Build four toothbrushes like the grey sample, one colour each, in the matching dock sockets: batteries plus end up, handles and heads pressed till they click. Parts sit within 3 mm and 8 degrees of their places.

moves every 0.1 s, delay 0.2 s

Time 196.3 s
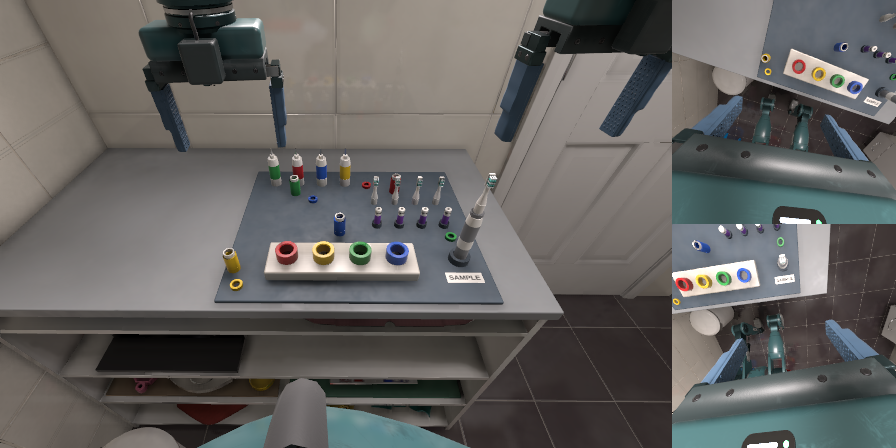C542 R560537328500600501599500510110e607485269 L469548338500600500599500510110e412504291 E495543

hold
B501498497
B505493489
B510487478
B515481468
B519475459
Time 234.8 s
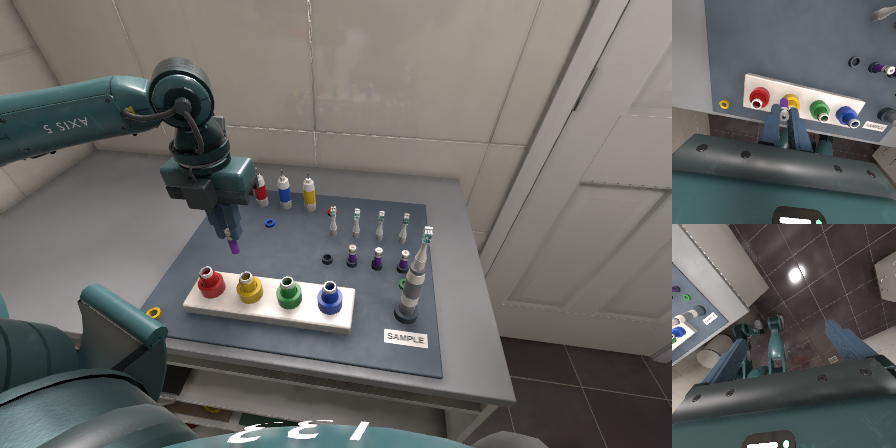C541 R605537279501600501588500453110e611485204 L453584335501600500599499486012e387540300 E529542

L491511497
L498508500
hold
hold
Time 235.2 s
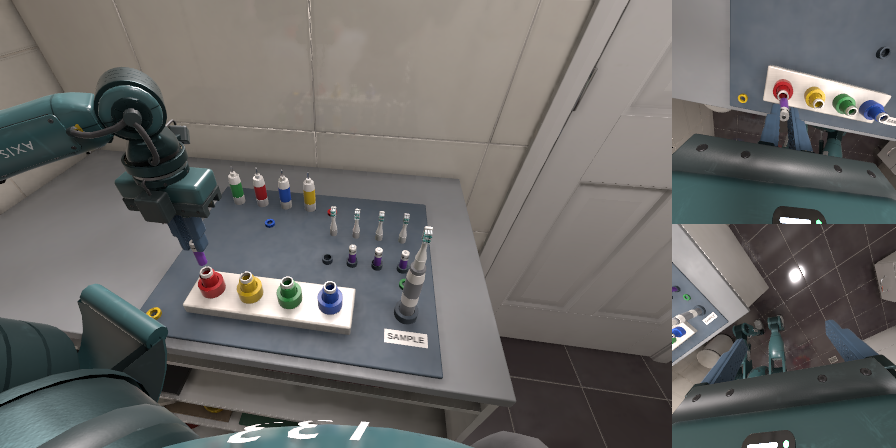C541 R605537279501600501588500453110e611485204 L447587332500600500599500486012e384543293 E529542

hold
hold
L500506500e500503499
L500512500e501506499
L500513499e500503499
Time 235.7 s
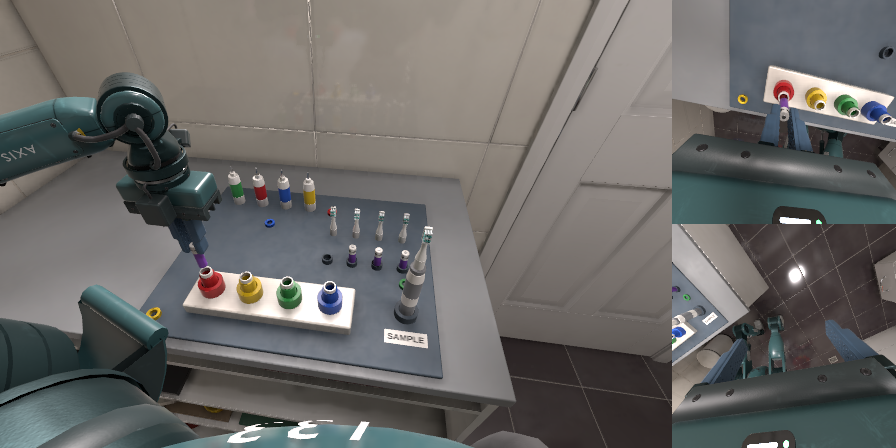C541 R605537279501600501588500453110e611485204 L447588332500600500599500486012e384543293 E529542

L500513500
L500517500
L500520500
L499518499
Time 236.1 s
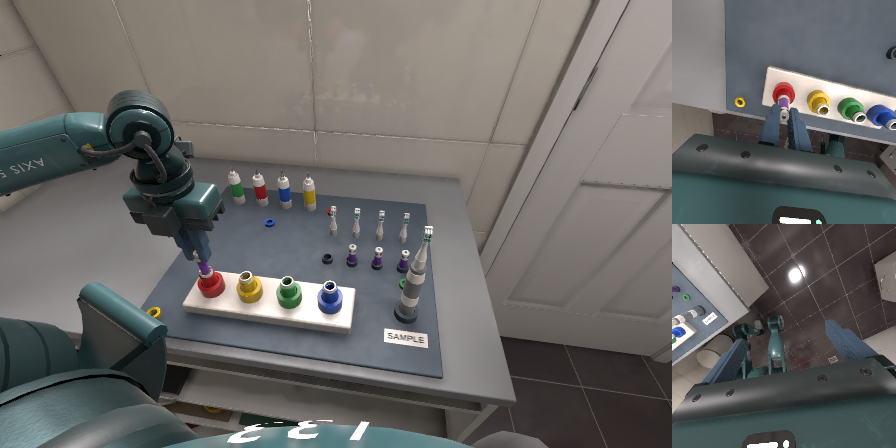C541 R605537279501600501588500453110e611485204 L447593332500600500599500486012e383544293 E529542

L500512500
L500506500
hold
hold
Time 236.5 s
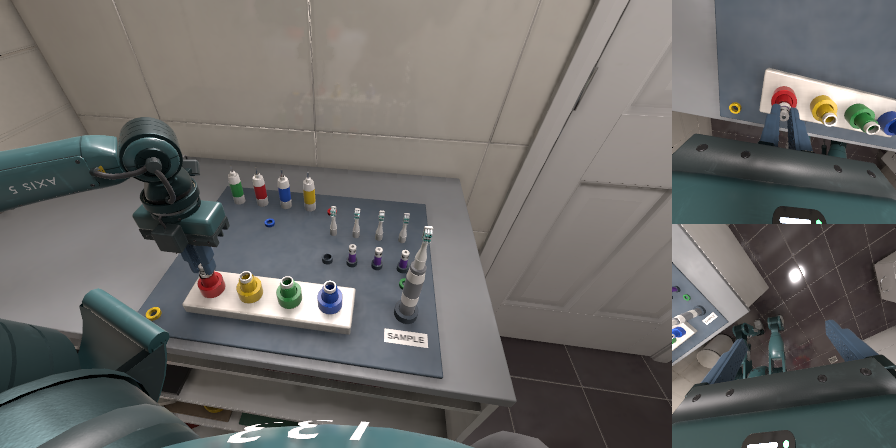C541 R605537279501600501588500453110e611485204 L447600332500600500599500486012e383544293 E529542

L500501500500500501513
hold
hold
hold
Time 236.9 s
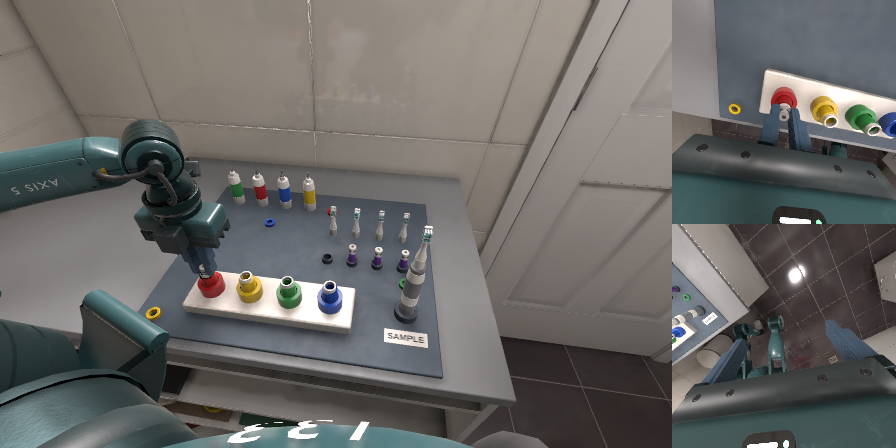C541 R605537279501600501588500453110e611485204 L447600332499600500599501486023e383544293 E529542

L500498500
L502491501
L505482502500500499503
L518475506
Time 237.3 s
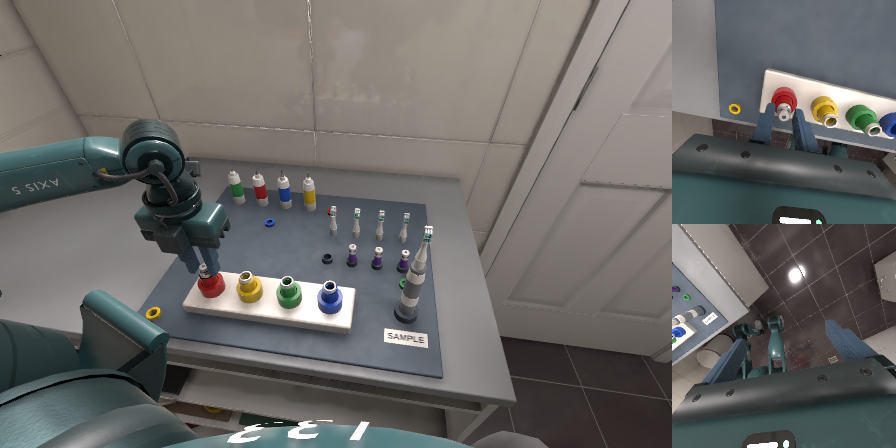C541 R605537279501600501588500453110e611485204 L448598332499600500599501486027e384543293 E529542

L532474510
L543481514
L549490516e536473546
L552498516e542472544
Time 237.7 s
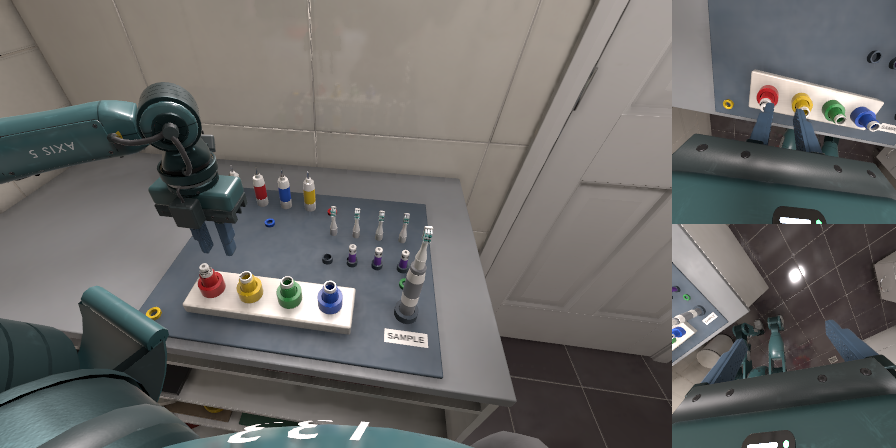C541 R605537279501600501588500453110e611485204 L460589336500600500599500486028e391537306 E529542

L552503516
L551507516
L551510517
L551513517
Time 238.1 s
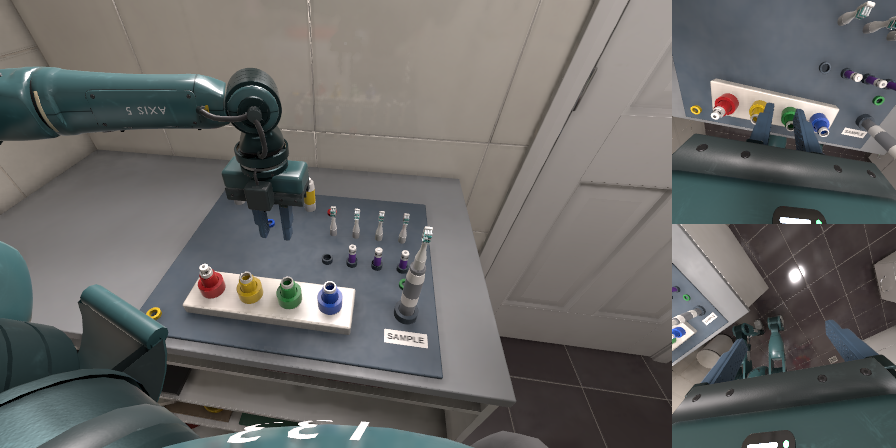C541 R605537279501600501588500453110e611485204 L482590344499600500599501486028e410527324 E529542

L549517516
L544520514
L537522512
L522520508e525505507
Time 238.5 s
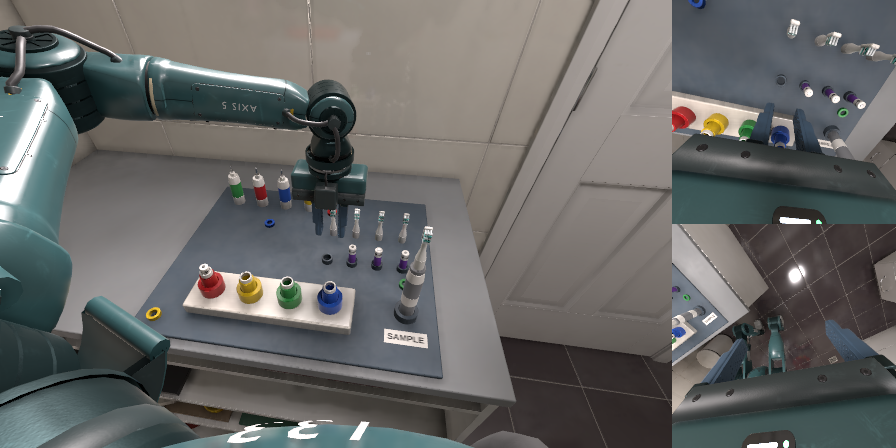C541 R605537279501600501588500453110e611485204 L506598351499600499599501486028e432527335 E529542

L508516504
L501509501
hold
hold
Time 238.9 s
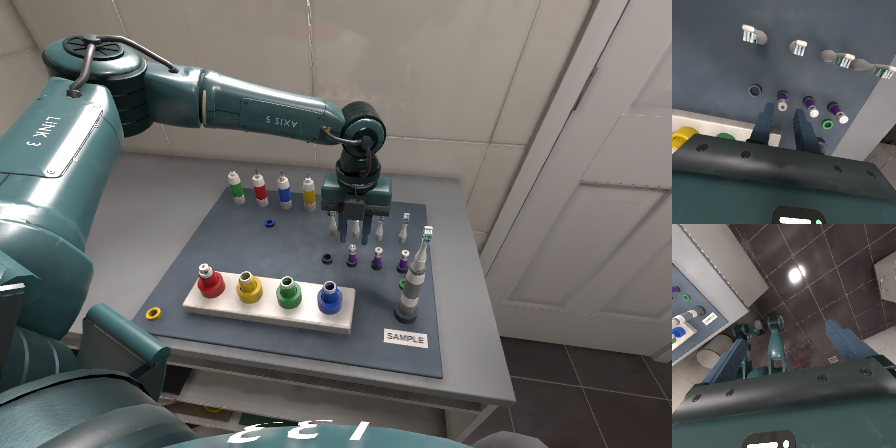C541 R605537279501600501588500453110e611485204 L510604352500600500599500486028e439529337 E529542

hold
hold
L499506501
L499513501
L499517500
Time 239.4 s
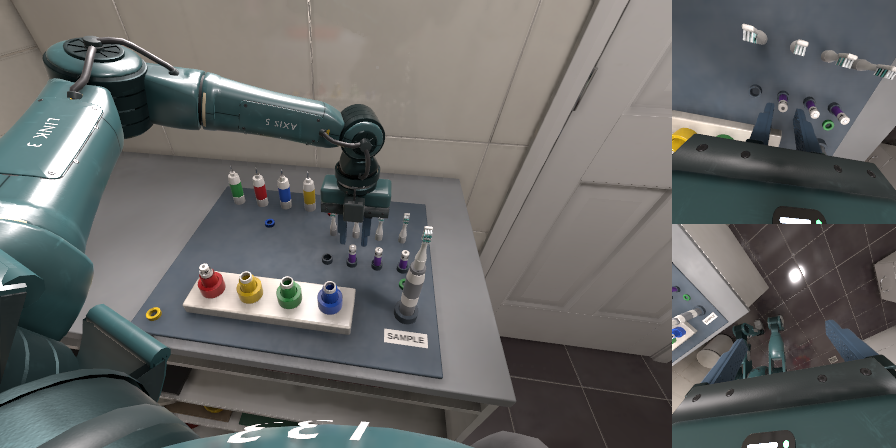C541 R605537279501600501588500453110e611485204 L510604352500600500599500486028e439529337 E529542

L499516499
L499507500
L500500500
L500497500500500500472
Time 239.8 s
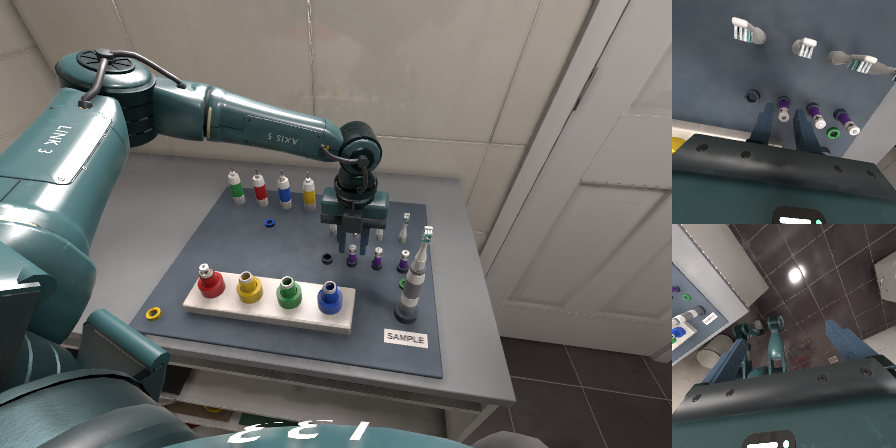C541 R605537279501600501588500453110e611485204 L509610352500600500599500486028e439532337 E529542

hold
hold
hold
hold
hold
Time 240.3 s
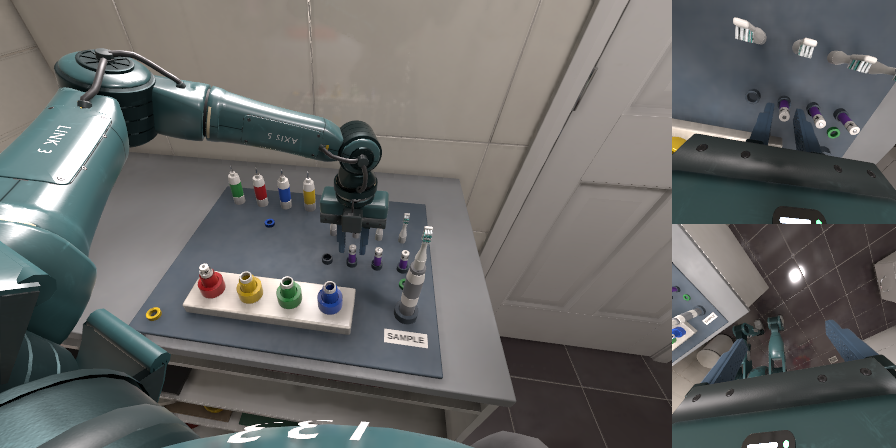C541 R605537279501600501588500453110e611485204 L509610352500600500599500486028e439532337 E529542

hold
hold
hold
hold
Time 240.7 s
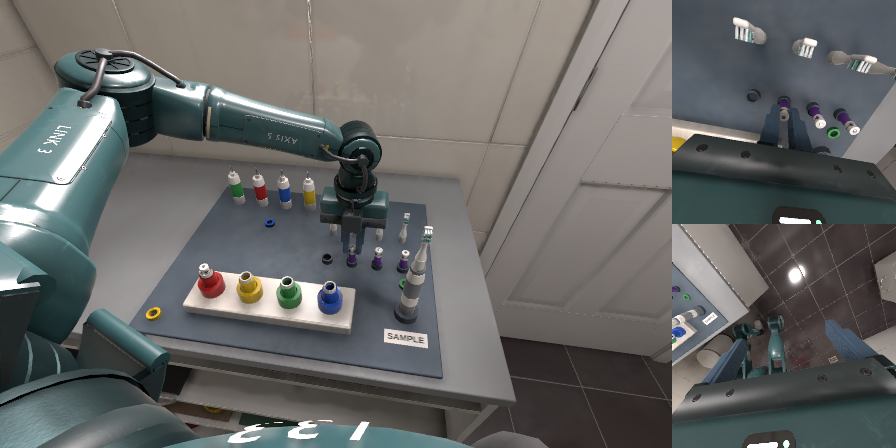C541 R605537279501600501588500453110e611485204 L509610352500600500599500486012e439532337 E529542

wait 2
L500495500
L499490500
L496483498
L490478495
L479474489
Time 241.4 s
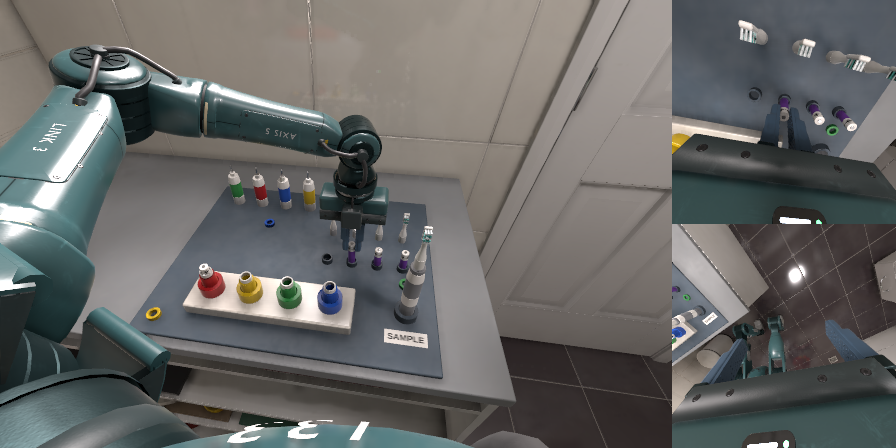C541 R605537279501600501588500453110e611485204 L508604352500600500599500486012e437530337 E529542

L468474484
L462475481
L459477480e458494480
L459480479
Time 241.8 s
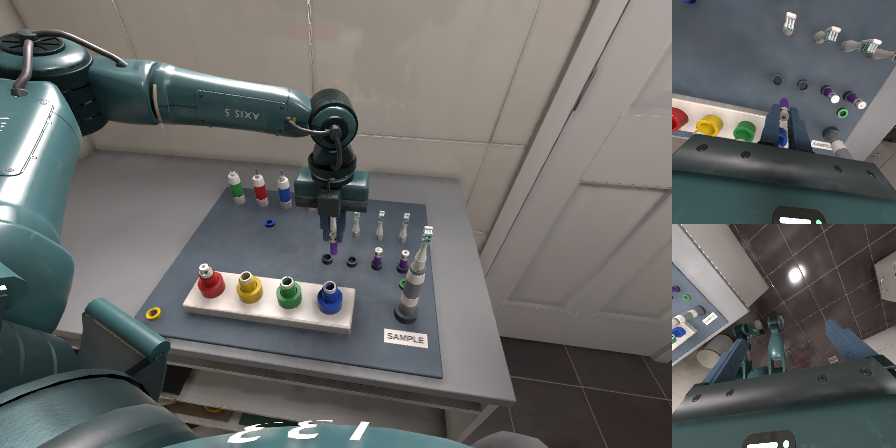C541 R605537279501600501588500453110e611485204 L496594346500600500599500486012e423527331 E529542

L458482479
L456484478
L456487478
L462494481
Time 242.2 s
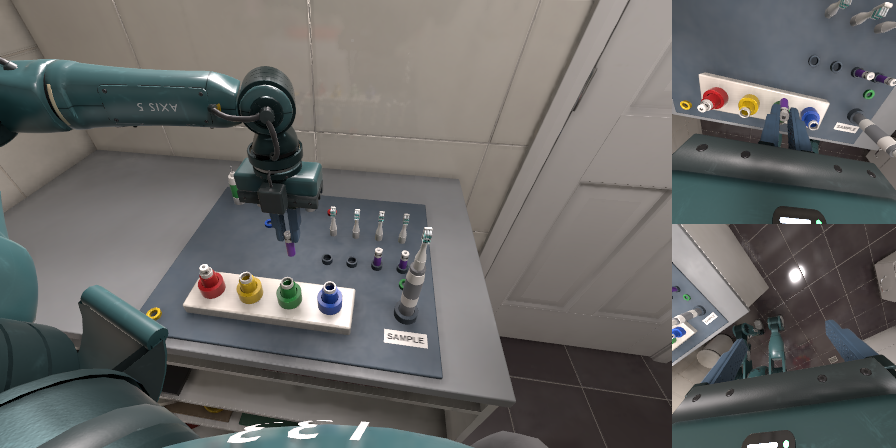C541 R605538279501600501588500453110e611485204 L477586336501600500599500486012e404528319 E529542

L469501485
L482507491
L493511497
L499508500
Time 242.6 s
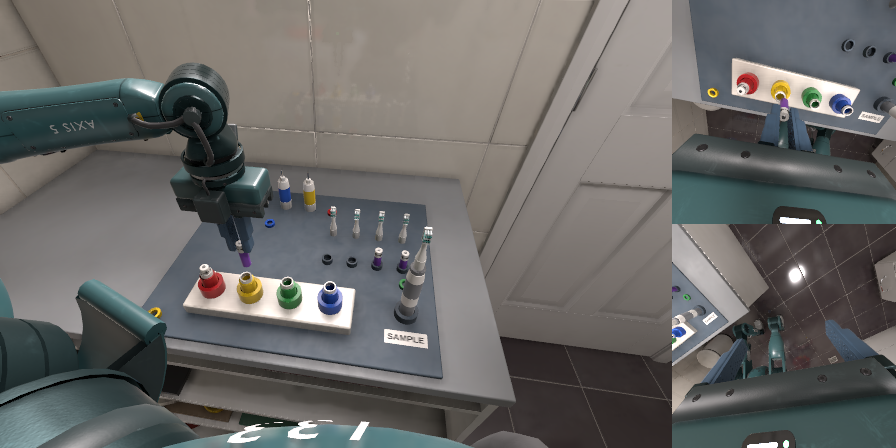C541 R605537279501600501588500453110e611485204 L465586330500600500599500486012e392535308 E529542

hold
hold
hold
hold
L500506500
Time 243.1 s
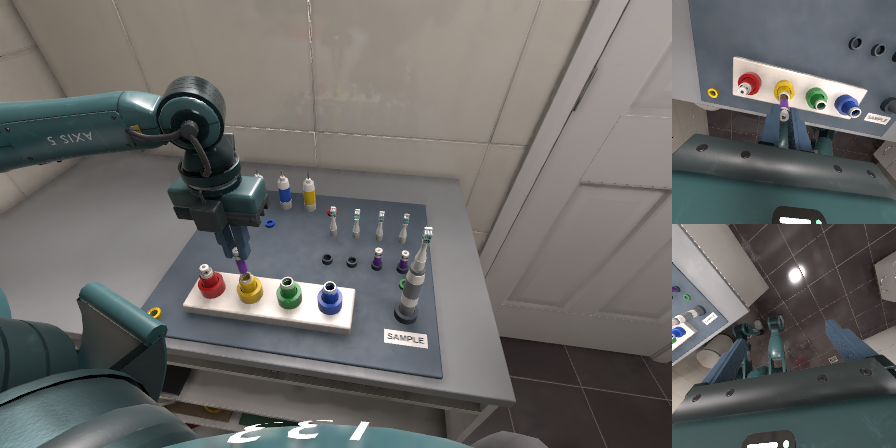C541 R605537279501600501588500453110e611485204 L464588330500600500599500486012e392536308 E529542

L500512499
L500513500
L500512500
L500517500
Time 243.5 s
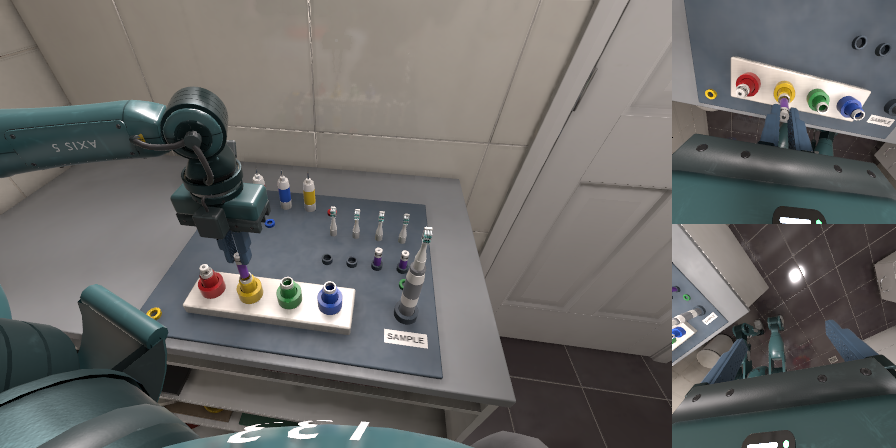C541 R605537279501600501588500453110e611485204 L464592330500600500599500486012e392536308 E529542

L500521500
L500518500
L500511500
L500505500
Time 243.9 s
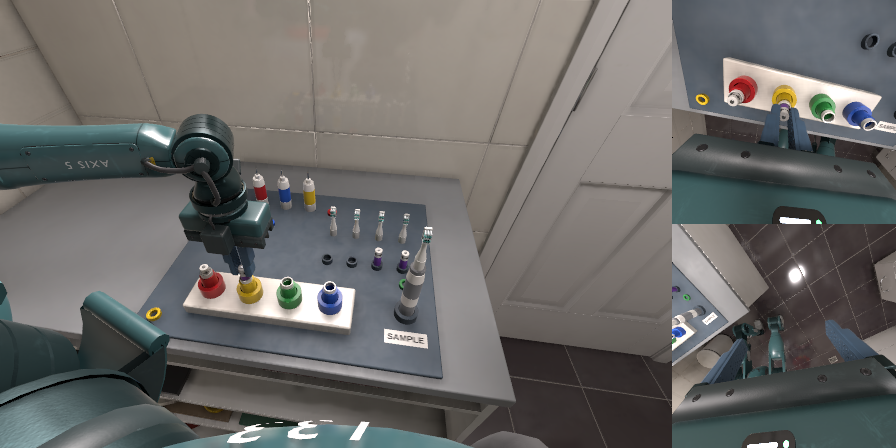C541 R605537279501600501588500453110e611485204 L464600330500600500599500486012e392537308 E529542

hold
hold
L500501500500500500513
hold
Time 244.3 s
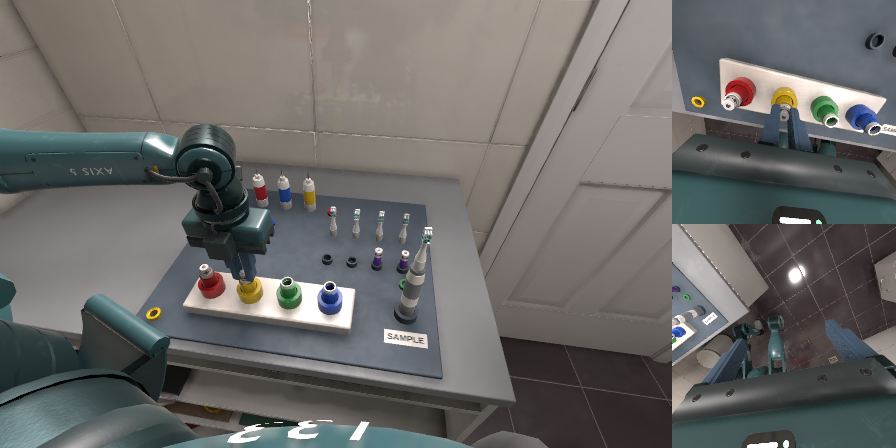C541 R605537279501600501588500453110e611485204 L464601330500600500599500486012e392537308 E529542

hold
hold
L501496500
L503488501500501500500
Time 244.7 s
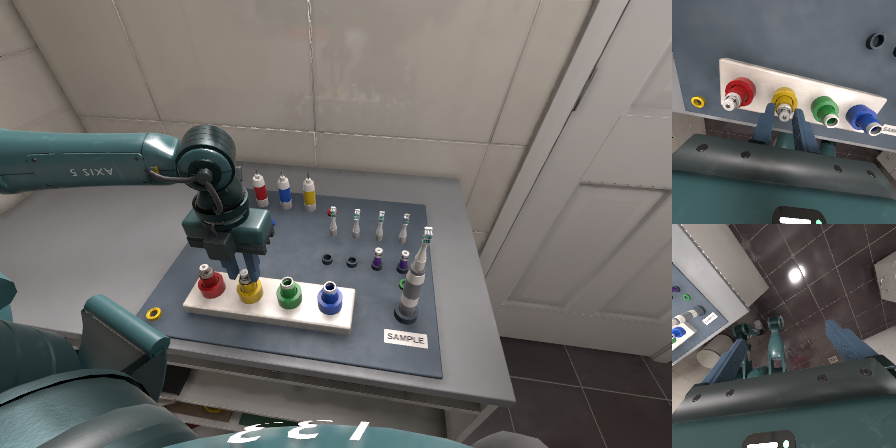C541 R605537279501600501588500453110e611485204 L464601330500600500599500486025e392537308 E529542

L512483504500502500503
L525481509500503500500e522483523
L537484514500503500500e534477532
L544490516500504500500
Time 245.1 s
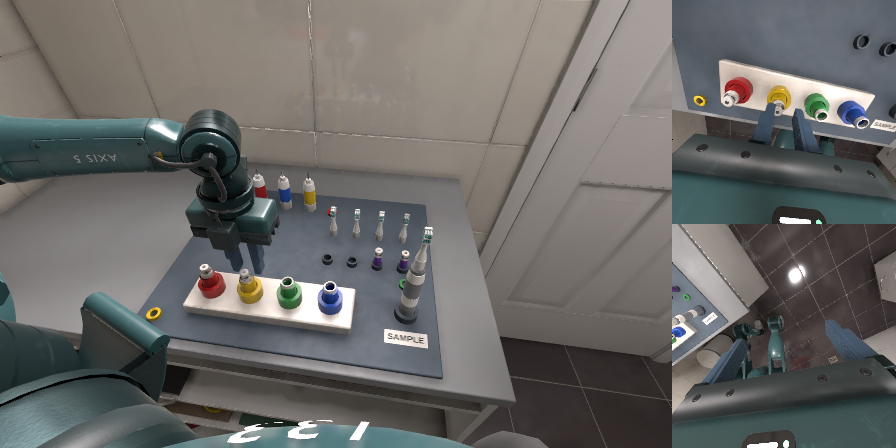C541 R605537279501600501588500453110e611485204 L472593332500600500598500482025e397534314 E529542

L547496516500505500500
L548500517501505500500
L547503517501504500500
L547505517500504499500
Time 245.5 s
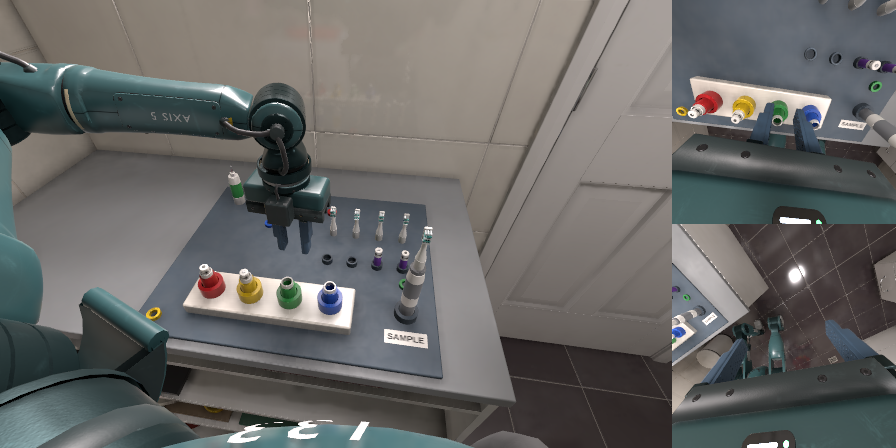C541 R605537279501600501588500453110e611485204 L490592339499600500597501476028e417526328 E529542

L546508516500505499500e547496516
L546511516500505499500
L543514516501504500500
L537518514501503500500
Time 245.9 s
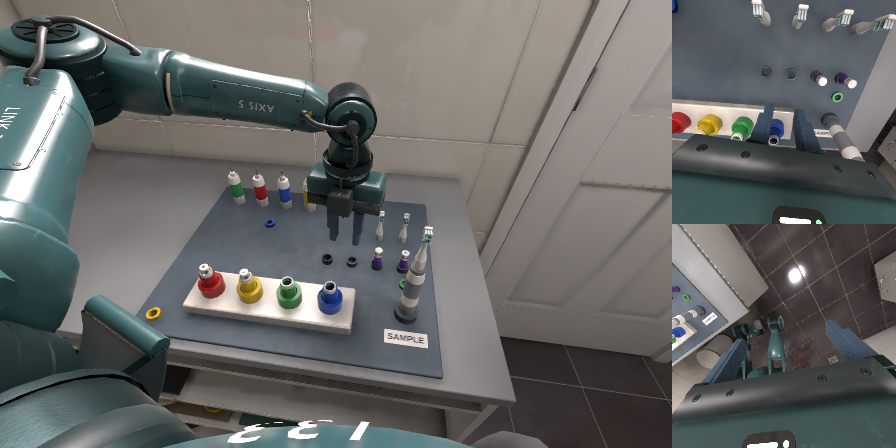C541 R605537279501600501588500453110e611485204 L510595346500600500595500470028e438524336 E529542

L525518510500502499500
L511516505500501499500
L502511502
hold
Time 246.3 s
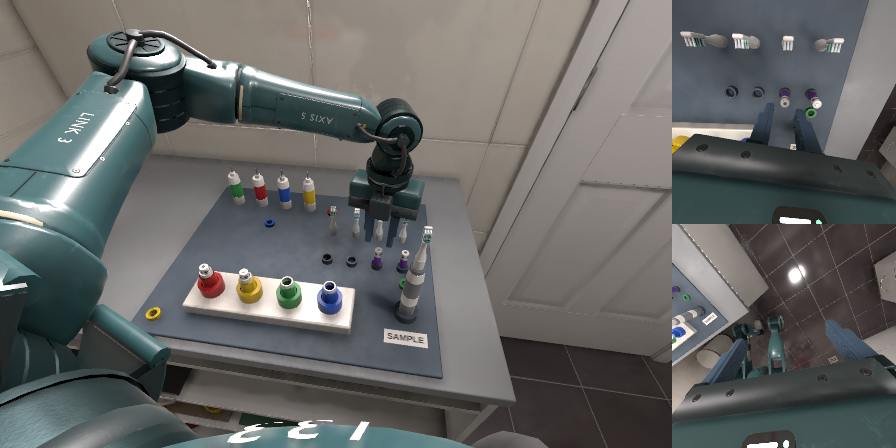C541 R605537279501600501588500453110e611485204 L522602350500600500594500467028e450528338 E529542

hold
hold
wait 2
L500506500
L500513500
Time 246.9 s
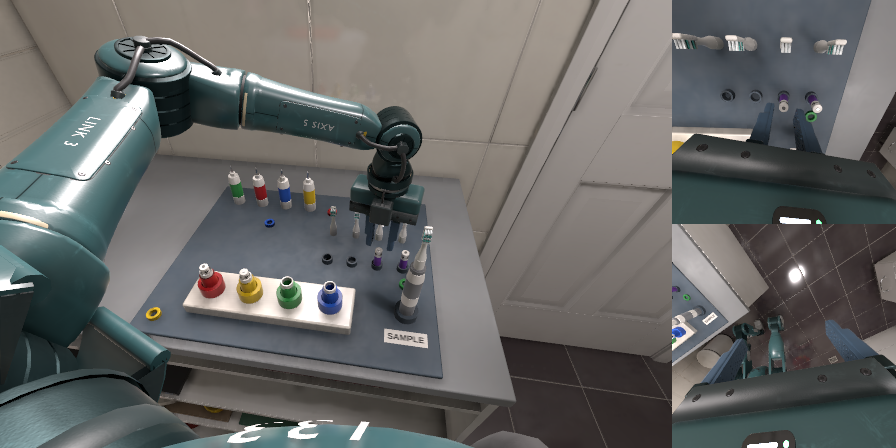C541 R605537279501600501588500453110e611485204 L522603350500600500594500467028e450529338 E529542

L500517500
L499516500
hold
L500500500
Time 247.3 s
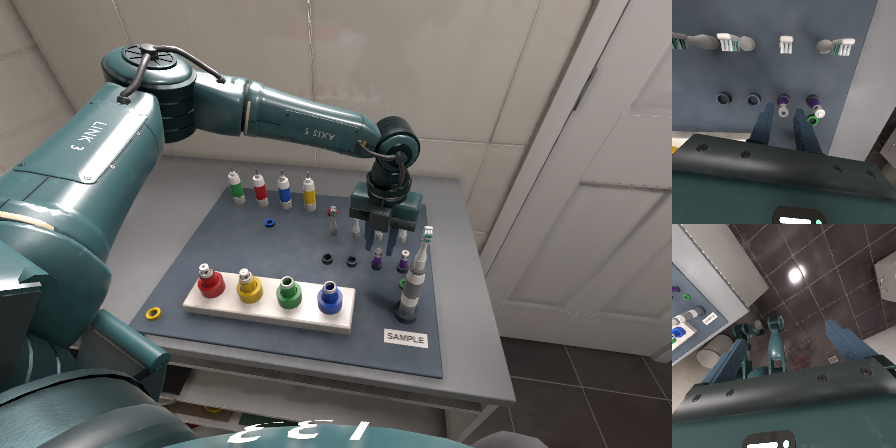C541 R605537279501600501588500453110e611485204 L522610350500600500594500467028e451532339 E529542

L500497500
L500498500500500500472
hold
hold
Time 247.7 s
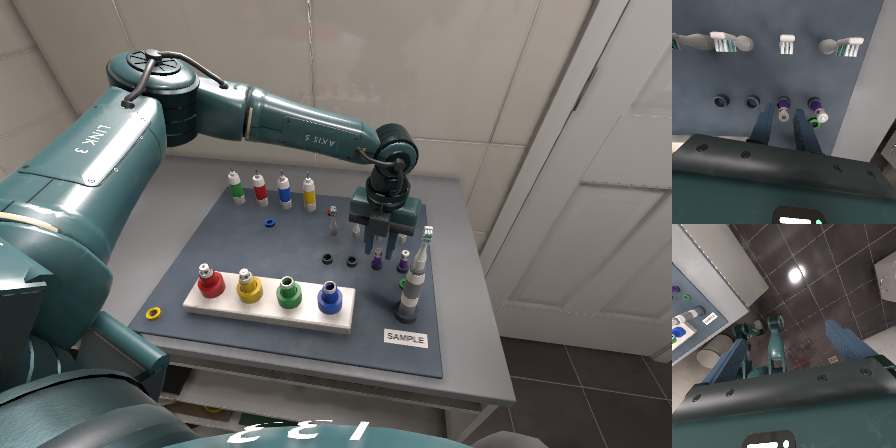C541 R605537279501600501588500453110e611485204 L522609350500600500594500467023e451532339 E529542

hold
hold
hold
hold
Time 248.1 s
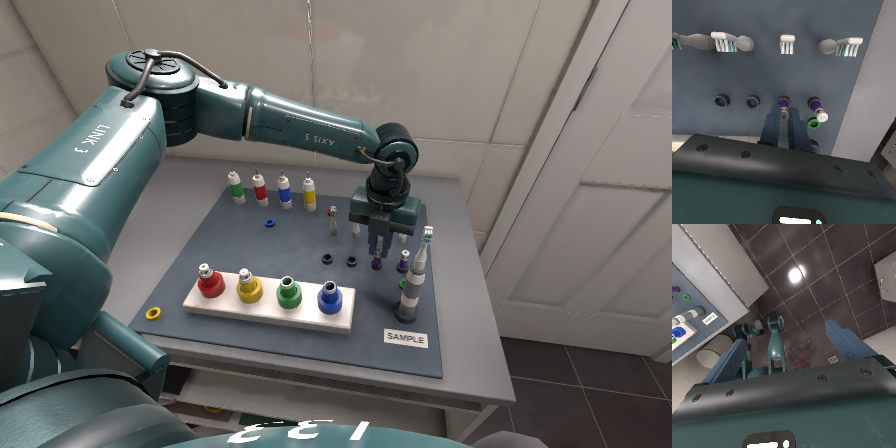C541 R605537279501600501588500453110e611485204 L522609350500600500594500467012e451532339 E529542

hold
L500496500
L499490500
L497484498
L492479495500499500500
L482476490500497500500e479484496
L472474484500496500500
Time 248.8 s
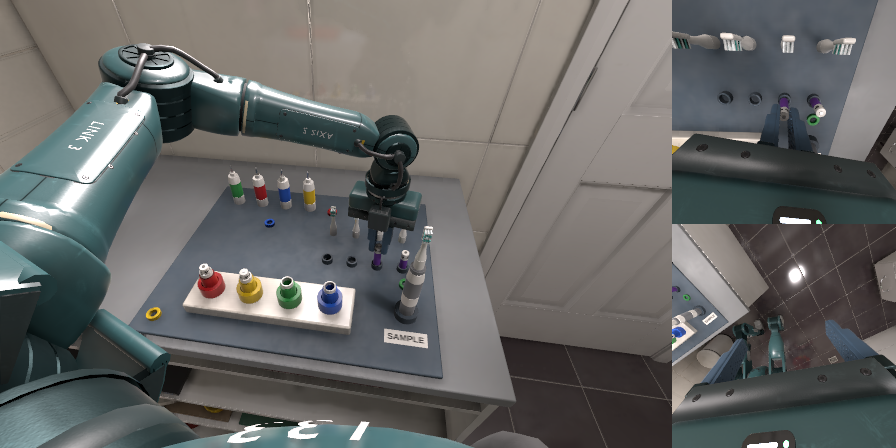C541 R605537279501600501588500453110e611485204 L520603349500600500594500467012e448529338 E529542

L466475480500495500500
L464477479500494500500
L462479479499494500500
L462481478499495501500
